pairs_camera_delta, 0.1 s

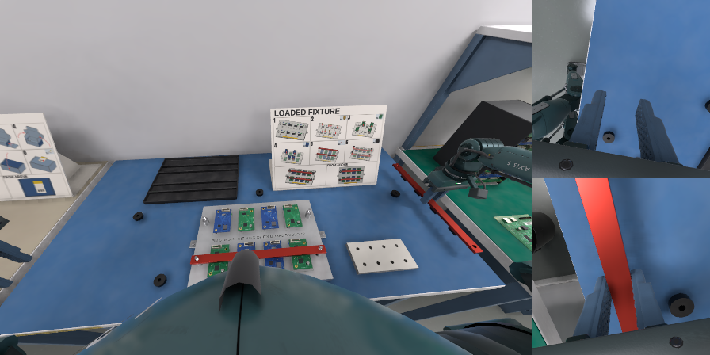R 560 75 611, 2 70 71, -99 10 -7, 22. L -468 168 324, 0 70 71, -8 -71 70, 32. Base. Camera 538, 0 -70 -72

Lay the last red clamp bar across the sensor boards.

R: position x=-13 y=+19 z=-44 rotation rx=-0.2 ry=-4.3 rz=-3.6 grip=-22 | L: position x=+0 y=+0 z=+0 | base forward=+0 left=+0 turn_left=+0.0
